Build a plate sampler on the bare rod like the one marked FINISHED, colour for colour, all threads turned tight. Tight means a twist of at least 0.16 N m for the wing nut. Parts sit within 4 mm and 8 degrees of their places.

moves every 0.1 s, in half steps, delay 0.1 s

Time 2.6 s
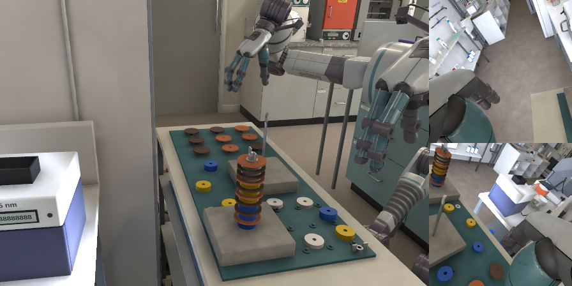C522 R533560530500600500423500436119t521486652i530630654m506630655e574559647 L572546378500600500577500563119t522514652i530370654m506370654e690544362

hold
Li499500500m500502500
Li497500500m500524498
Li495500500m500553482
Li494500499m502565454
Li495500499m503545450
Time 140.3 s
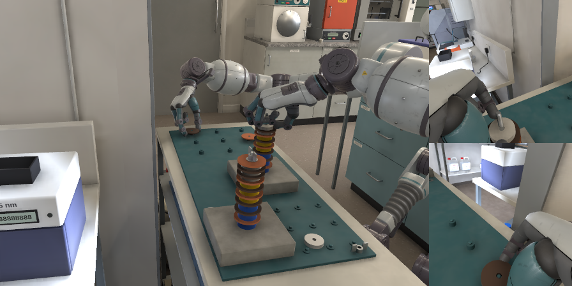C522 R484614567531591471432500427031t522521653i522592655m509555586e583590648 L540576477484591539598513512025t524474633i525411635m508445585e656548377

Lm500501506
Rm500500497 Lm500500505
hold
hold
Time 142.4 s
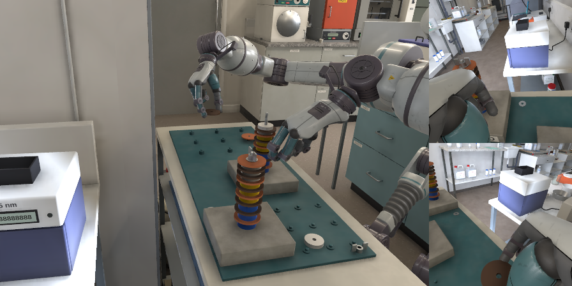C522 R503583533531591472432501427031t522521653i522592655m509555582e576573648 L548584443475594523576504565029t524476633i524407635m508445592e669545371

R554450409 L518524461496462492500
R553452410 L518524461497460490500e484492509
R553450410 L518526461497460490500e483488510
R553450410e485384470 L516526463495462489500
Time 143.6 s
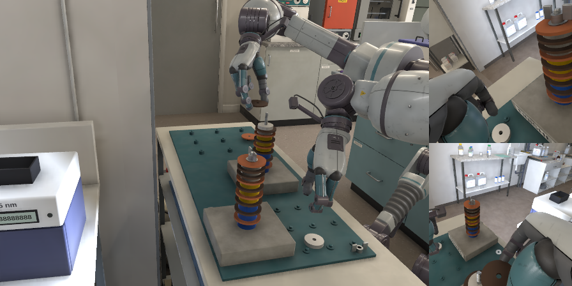C522 R532561485530591472432500427031t522521653i522592655m509555582e568515630 L558599418482598499504502600029t524476633i524407635m508445592e660538376

R494510498 L509530472497474493500e482460522
L511548471498484496500e491474513
L509554477e495498504
L506538492
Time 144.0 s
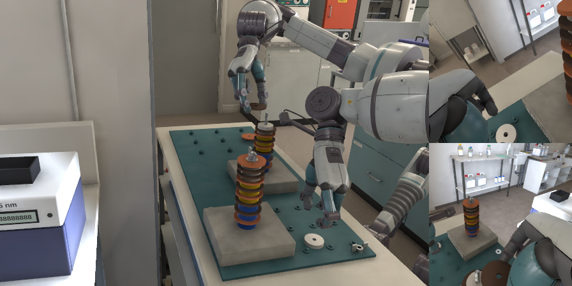C522 R531563485531591471432500427031t522521653i522592655m509555582e567515630 L560607413486599495487504599029t524476633i524407635m508445592e657529381

R500500500 L501516498
hold
hold
hold
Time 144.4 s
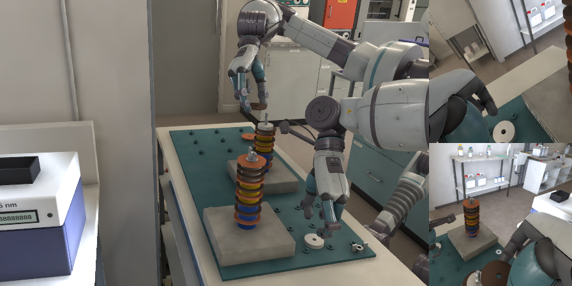C522 R531563485531591471432500427031t522521653i522592655m509555582e567515630 L560610412487599495487504599029t524476633i524407635m508445592e656531380

hold
R511500491 L501516491
R525498481 L503532482
R533498474 L504540481
R530498477 L504534488
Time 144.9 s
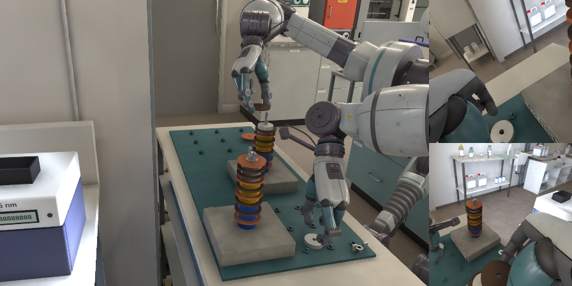C522 R535563482531591471432500427031t522521653i522592655m509555582e567513629 L560614410487599495488504599029t524476633i524407635m508445592e657532380

R522500486 L501526496e498508499
R512500494498500499500 L500516500
R503504495
R499504494 L500502500
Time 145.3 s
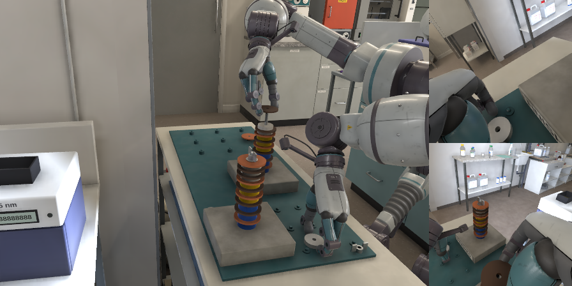C522 R539563479531591471432500427031t522521653i522592655m509555582e568511627 L561619409486599495488504599029t524476633i524407635m508445592e657535379

R499510494
R499510494
R498508496 L500502500
R498508499
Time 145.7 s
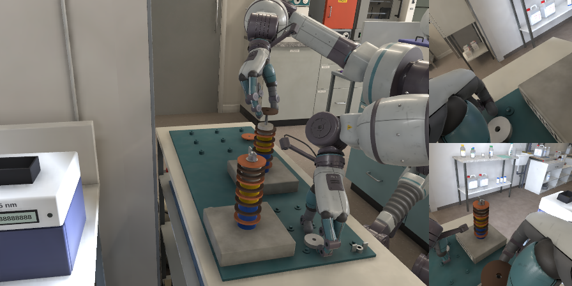C522 R538564478531591471432500427031t522521653i522592655m509555582e567511626 L561619409486599495488503599029t525476633i524407635m508445592e657535379

R498504499 Lt499500500
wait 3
L500504500
L500506500t499501500
hold
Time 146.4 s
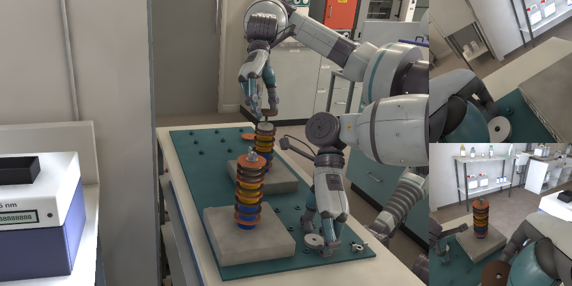C522 R538565478531590471432500427031t522521653i522592655m509555582e567511625 L561619409486599495487503599029t524476633i524407635m508445592e657535379

hold
R500504500 Lt499499501i500502500
R502512501 Lt500495501i501505500
R500526500
R500538500 Lt500495500i501505500
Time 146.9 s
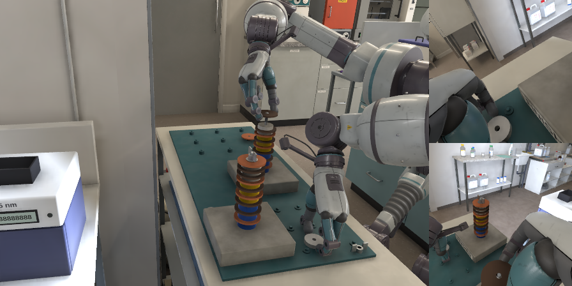C522 R538567478531590471432500427031t522522653i522592655m509555582e566511625 L561619410486599495488503599026t525474633i525411635m508445592e657535379

R498538499 Li500505500
R500528500t500505500i500495499m500501499 Li500505500
R500516500t500502500i500498500m500500499 Li499500500
Rt500499500i500501500m500499500 Lt500499500i500501499
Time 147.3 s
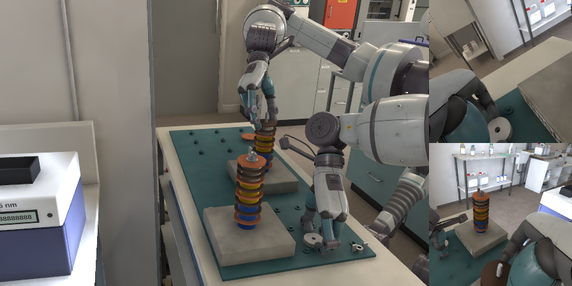C522 R538573479531590471432500427032t522521653i522592655m509555581e566513625 L561619410486599495488503599022t524473633i525416636m508445592e657535379

Rm500499501 Lt500498499i501503498m500500496
Rt500499500
Rt500499500i500501500 Lt500497500i501504499m500500496
Rt500497500i500503500 Lm500500496
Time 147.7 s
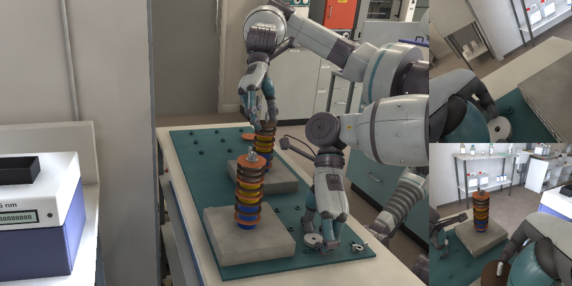C522 R538573479531590471432500427033t521520653i521594655m509554582e566513625 L561619410486599495488503599021t525472633i526415635m508445589e657535379

Rt500493500i500508500m500500503 Lm500500496
Rt500494500m500500507 Lm500500496
Rt500497500m500500508
Rm500500506 Li500504499m500500497
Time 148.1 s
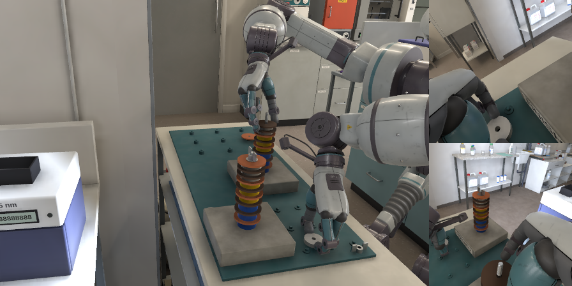C522 R539573479531590471432500427043t521514653i521601655m509554587e566513625 L561619410486599495488503599020t525471633i526415635m508445584e657535379

Rm500500504
hold
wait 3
R496500499
R485494511
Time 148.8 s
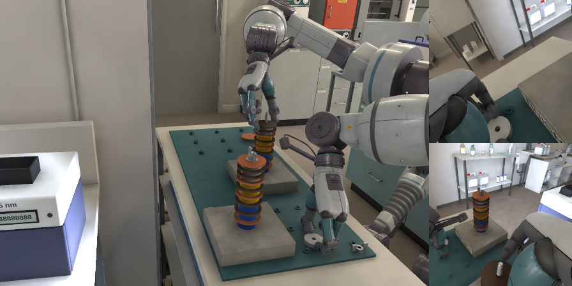C522 R539573479531590471432500427043t521514653i521602655m509554592e566513625 L561619410486599495488503599020t525471633i525415635m508445581e657535379

R469488527
R452490554 L500500497
R447498575 L500494497
R465510585 L500484497
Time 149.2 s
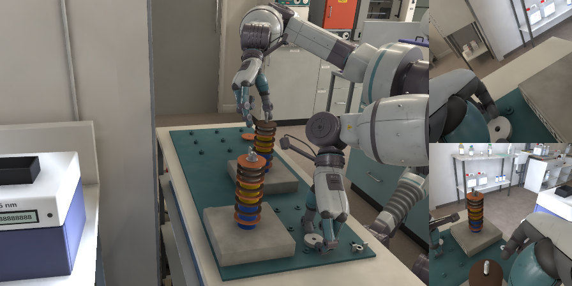C522 R533571484531591471432500427043t521514653i521602655m509554592e567518630 L561619410486599495488503599020t525471633i525415635m508445581e657535379

R492522587 L500476500
R509530585 L501466506
R514532578 L498454513
R513532575e528662529 L496442519e498462513
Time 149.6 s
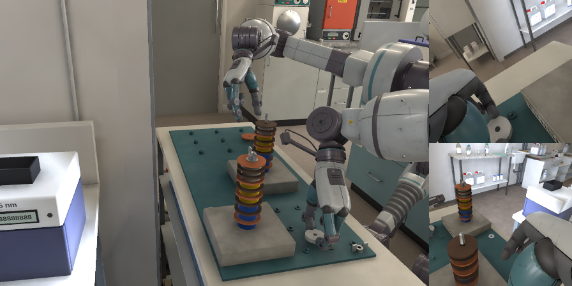C522 R530575502531590470431499427043t521514653i521602655m509554592e571544643 L561614410486599495488503599020t525471634i525415635m508445581e657533379

R514534581e540650526 L496448524500508500500
R516538596e556648522 L497462525500522500500
R520540607e569652519 L497474532501534498500
R519540609e575640511 L494470540500540500500
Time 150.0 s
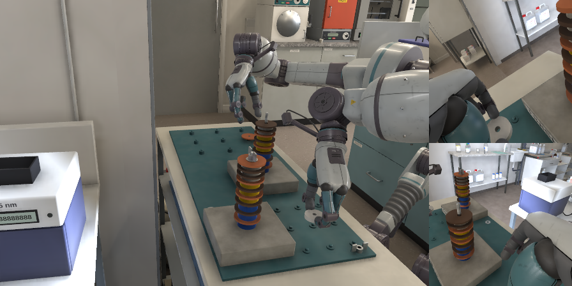C522 R532582518531590470431499427043t521514653i521602655m509554592e579578649 L560605414486599496494504600020t525471634i525415635m508445581e658527380

R518544610e578620508 L493470549500540500500
R518544610 L492466553500540500500
R519544609 L490466556500540500500
R519548606 L492464558500542500500
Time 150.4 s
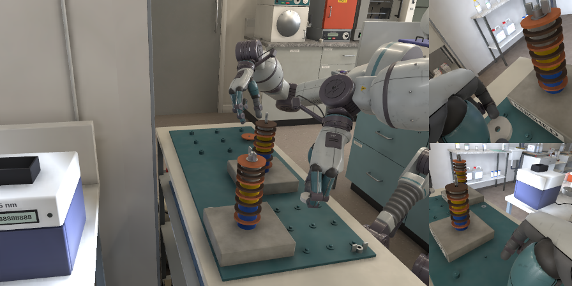C522 R536590541531590469431499427043t521514653i521602655m509554592e596605651 L559599424486599499522504597020t525471634i525415635m508445581e661523380

R514556585 L493466556503542500500
R508562555 L492466550502540501500e514484498
R503550524 L490470546502540501500e514484498
R501528508 L489470544502540501500e511490498
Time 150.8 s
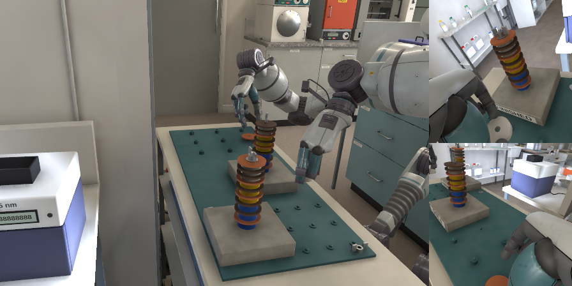C522 R540601558531590470431499427043t521514653i521602655m509554592e611619651 L557591435486599503549504587020t525471634i525415635m508445581e663520380

L486466544503542500500e512492496
L485460546502542501500t499498498m500499499
R500498500502500501500 L481456548500540500500
L476452552502540501500
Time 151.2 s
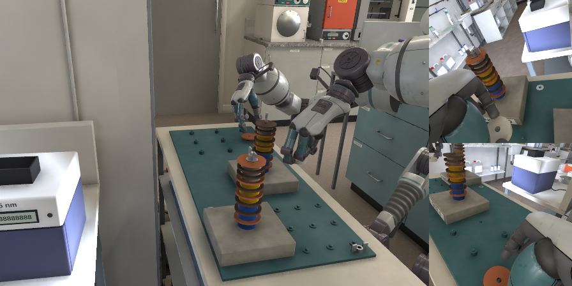C522 R540605559531590471432500427043t521514653i521602655m509554592e613621651 L555584445488599507572504569020t525471634i525415635m508445581e665517380

L472450551503540500500
L471448545503542500500e495490507
L470446543502542501500
L470448540502540501500
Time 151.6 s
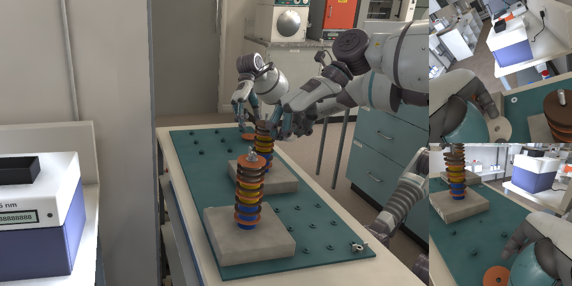C522 R540605559531591471432500427043t521514653i521602655m509554592e613620651 L550574455491599510589503546021t524470633i525415635m508444580e663515381

L472458537502540501500
L477466530502538501500
L479474534502530501500e484504509
L480482549e472492522
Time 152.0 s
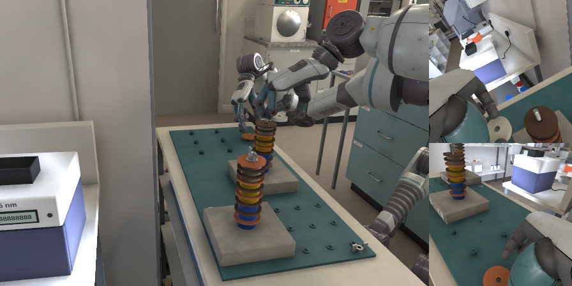C522 R540605559531591471432500427043t521514653i521602655m509554592e613620651 L545565463494599512598503519021t524470633i525415635m508444580e661516383

L483492549e469488527
L486504527
L490510503
L496512492
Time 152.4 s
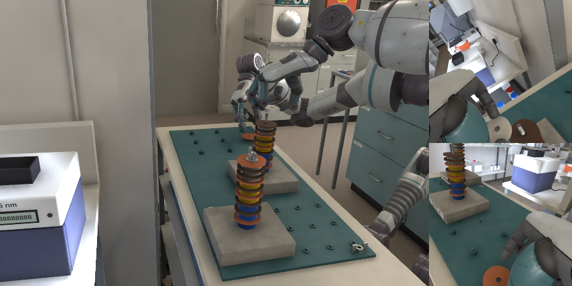C522 R540605559531591471432500427043t521514653i521602655m509554592e613620651 L541563471495599513599504512021t524470633i525415635m508444580e655514387

L497508493
hold
hold
hold
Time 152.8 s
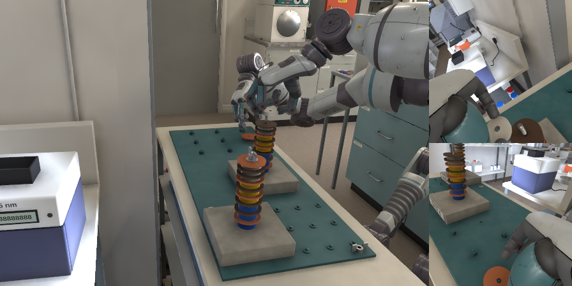C522 R540605559531591471432500427043t521514653i521602655m509554592e613620651 L540565470495599514599504513021t524470633i525415635m508444580e655516387

hold
R493518493 L500500514501500498500
R489534488 L501500530504500498500
R489540488 L501500540504500498500
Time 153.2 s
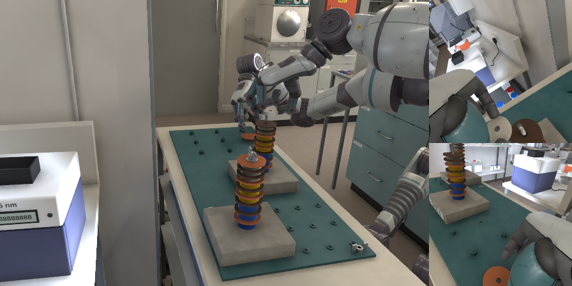C522 R539606558531591471432500427043t521514653i521602655m509554592e613621651 L540565471495599514599503513021t524470633i525415635m508444580e655516387

R493534493 L502498536504500498500
R498524496 L503498527
R500516500 L502500514
R500508500 L499504504
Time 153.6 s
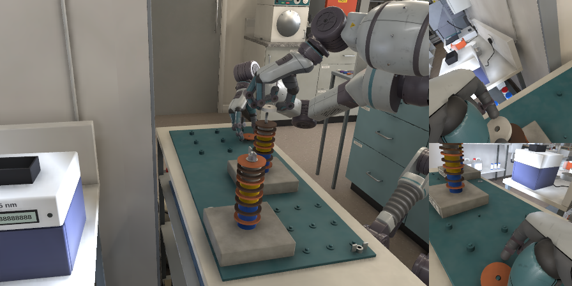C522 R538613557531591471432500427043t521514653i521602655m509554592e615622650 L541565478496599516599502513021t524470633i525415635m508444580e652515389

L496508499
R500500500 L494510498
L494510498
L496508499
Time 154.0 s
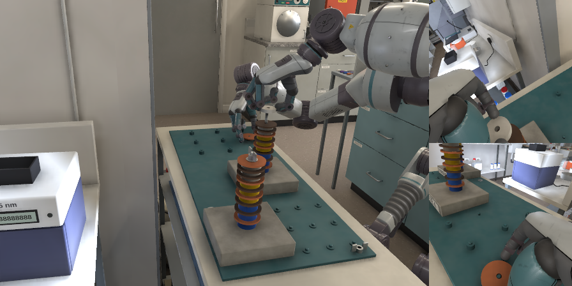C522 R538614557531591471432500427043t521514653i521602655m509554592e615623650 L540566478496599516599502513021t524470633i525415635m508444580e651516390

L497508500
L498506499
hold
hold
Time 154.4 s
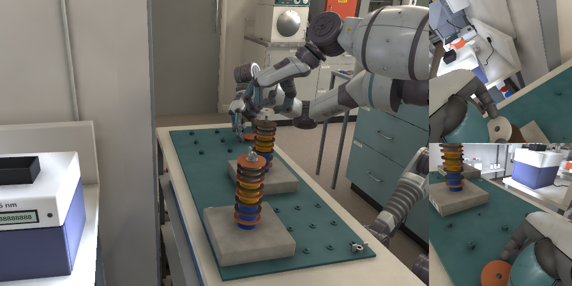C522 R538614557531591471432500427043t521514653i521602655m509554592e615623650 L540567478496599516599502513020t524470633i525415635m508444580e650517390

hold
Rt500504500i500497500 L499504502499500492500t500499499i500502500e491488513
Rt500505500i500496500 L498510503496500485500t500500499i500501500m500501502
Rt500505500i500495500 L496520502495500487500m500501503
